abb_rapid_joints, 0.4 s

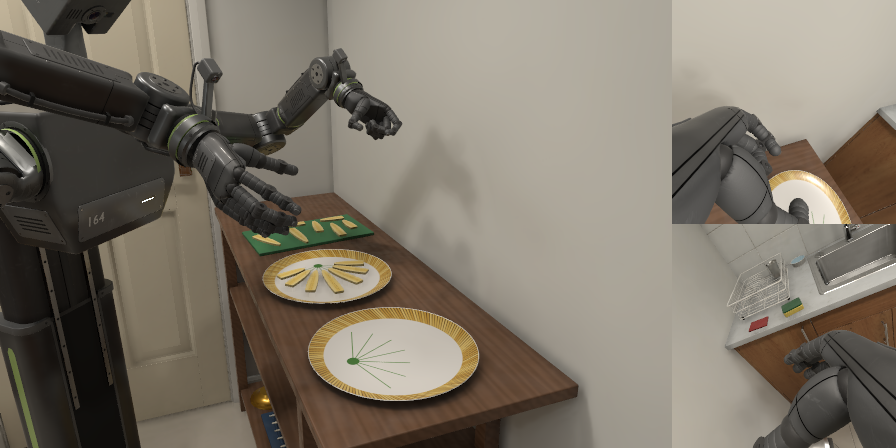R joints 141 41 -127 131 -126 69 10, 533 -125 1205, 73 53 -43, 47 -85 -25, 81, tips 13 -10 103, 18 89 104, 3 90 105, -11 90 102, -24 88 86. L joints -7 74 37 122 90 -67 83, 460 329 1189, 30 -79 -53, -85 -48 24, 29, tips 13 -10 93, 13 -65 92, 5 -37 62, -8 -33 55, -17 -33 50. Torso joints 748. Base. Camera 851 -660 1379, -41 85 -33, 90 43 -3
T_ROB_R: MoveAbsJ [141.0,40.6,-127.2,130.7,-125.5,69.1,9.5], vmax, fine, tool0;
T_ROB_R: g_MoveTo 80.6;
T_ROB_R: Set_thumb [12.5,-10.4,103.3];
T_ROB_R: Set_index [17.8,89.0,104.3];
T_ROB_R: Set_middle [3.3,89.6,105.3];
T_ROB_R: Set_ring [-10.6,89.9,102.2];
T_ROB_R: Set_little [-23.6,87.9,85.8];
T_ROB_L: MoveAbsJ [-7.4,74.3,36.6,122.4,89.8,-66.7,82.6], vmax, fine, tool0;
T_ROB_L: g_MoveTo 28.6;
T_ROB_L: Set_thumb [13.2,-9.6,93.0];
T_ROB_L: Set_index [13.4,-64.8,91.6];
T_ROB_L: Set_middle [4.8,-36.7,62.0];
T_ROB_L: Set_ring [-8.3,-33.4,55.3];
T_ROB_L: Set_little [-17.5,-33.1,49.7];
Set_torso [748.3];
Set_base [0.0,0.0,0.0];

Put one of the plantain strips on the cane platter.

T_ROB_R: MoveAbsJ [141.0,40.5,-127.1,130.6,-125.4,69.1,9.5], vmax, fine, tool0;
T_ROB_L: MoveAbsJ [-25.3,56.7,51.8,120.7,77.5,-67.8,60.6], vmax, fine, tool0;
T_ROB_L: g_MoveTo 27.8;
T_ROB_L: Set_thumb [12.3,-10.4,91.7];
T_ROB_L: Set_index [13.4,-64.7,91.4];
T_ROB_L: Set_middle [5.8,-36.7,62.5];
T_ROB_L: Set_ring [-8.4,-33.4,55.6];
T_ROB_L: Set_little [-17.2,-33.1,49.5];
Set_torso [747.4];
Set_base [0.0,-0.1,0.0];
